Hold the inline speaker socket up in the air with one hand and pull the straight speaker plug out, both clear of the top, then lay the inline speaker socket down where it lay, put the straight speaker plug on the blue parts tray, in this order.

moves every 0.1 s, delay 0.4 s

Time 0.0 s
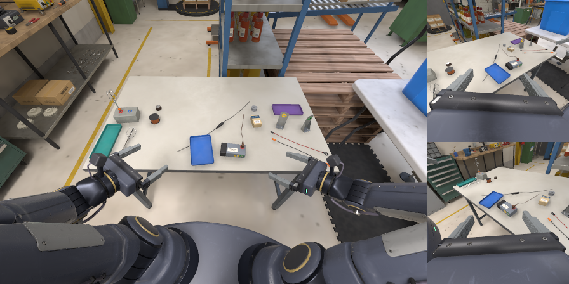C553 R556633328432537563569504573110e595540260 L452617325553536577580508441110e447529247

hold
R498499505502498498500 L504500506499500501500
R495499513504495496500 L511500516498500502500
R493499519507493493500 L517502527496500503500
R492498522509491490500 L522504535494500505496
R492498522510489490500 L524505538493500506500
R492498520510489490494 L525506538492500507487
R493498518510489489500 L525508538491500508500
R494498518510489489492 L525510538490500509489
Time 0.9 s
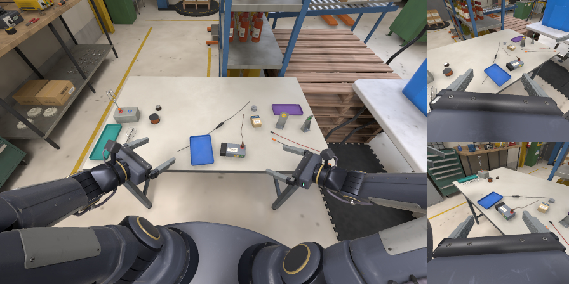C553 R554633335430538560562492578110e596541263 L458618334552542575580508440110e444529247

R495499514508491491500 L521509530492500507500
R497499507505495495500 L512505518495499504500
R498498503504497497500 L507502510497500503500
R498499503503497497500 L506501509498500502500e500501515
R498499504503497497500 L506502511497500502500e506500515
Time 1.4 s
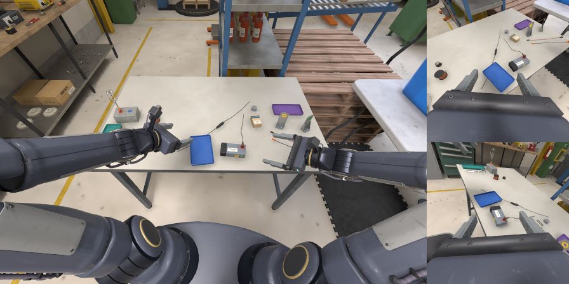C553 R550632345426542552540467585096e597543270 L472623355545561565578509438088e427532262

R499499504503497497500 L507503511497500503500
R499499503503497497500 L507504510497500503500
R498499504503497497492 L508503511496500503491
R497499506504495496500 L511507515494500504500e523497522
R497499508506493494500 L514510520493500506500e529499528
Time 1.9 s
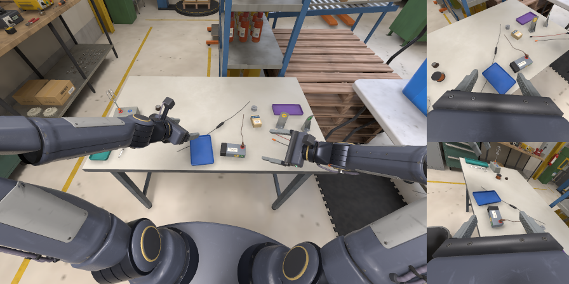C553 R549632348425544550532459585096e596544272 L476625362542567562577510437088e423534272

R496499509507493493492 L514512523493499507500e537500529
R495498511508492491500 L518514527492500507500e546503532
R495498513509490490492 L522518532490500509482e553509538
R495499515510489490500 L523521534489500510500e554517540
R495499514510489490492 L521521532489500509488e549522538
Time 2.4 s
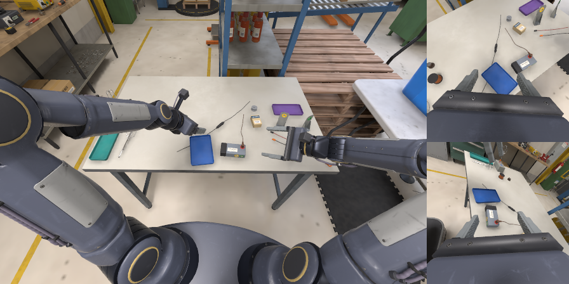C553 R548632352424546546520449584081e596545274 L482629371535576554576510436086e435532284

R494498513510489489500 L521522531490500508500
R494498513510489489493 L520524531490500508491
R494499514511489489500 L520526532491500508500
R495499515511489489492 L520527532492500507491
R495498514510489490500 L519527530493501506500
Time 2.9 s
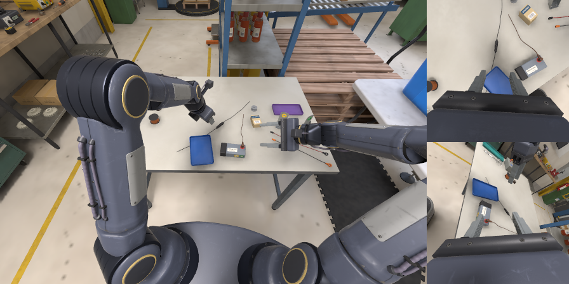C553 R545632360425553540493433574064e595546279 L494640389521591537574510434053e461539303

R494498514510489490492 L518529529493501506500
R494498515510490489500 L516531528495500505500
R494498516510490489492 L515533526497500503500
R493498516510489489500 L511530520
R493499516510489490496 L506524512
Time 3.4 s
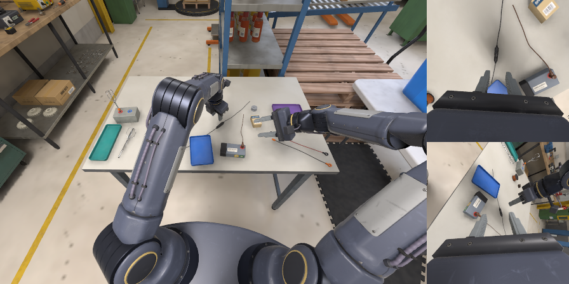C553 R542631368429560535464425555043e592547285 L505656406507598520572509432035e481562323

R493498517510489490500 L503513506
R493498518510489489500
R492498520510489489500
R491498522510489490500
R492498522509491491500
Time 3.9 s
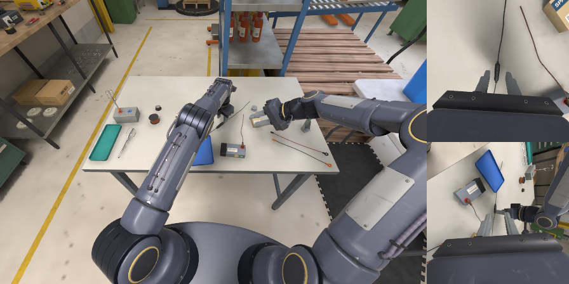C553 R539631377435568534439426530029e588549291 L512672416503599515572508431035e486590335

R493498518507493493500
R496498509504497496500
R499499502
hold
hold
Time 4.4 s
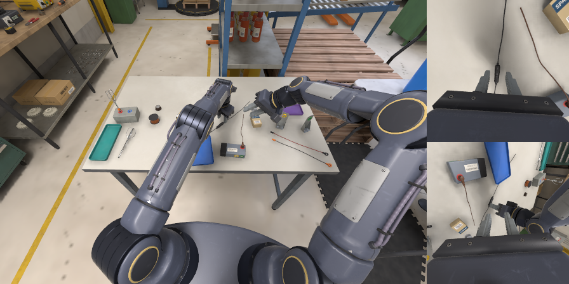C553 R535630389441574534423436504029e582552299 L512672417503599516572509431035e486592336

R499499499 L499500499
hold
hold
R499498498 L499499498
hold
hold
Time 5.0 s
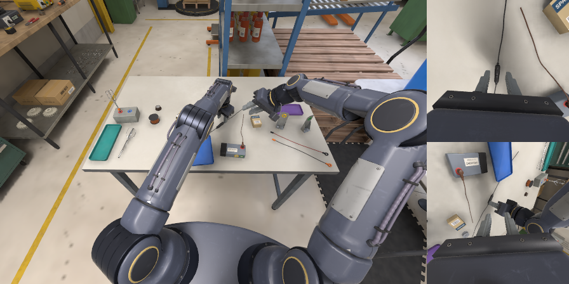C553 R535630391442574534422438502029e581553301 L512672417503599516572509431035e486592336

R499499499
hold
L499503499
L498511501
L498516502500499500496
L499516502
L500513501501500500492
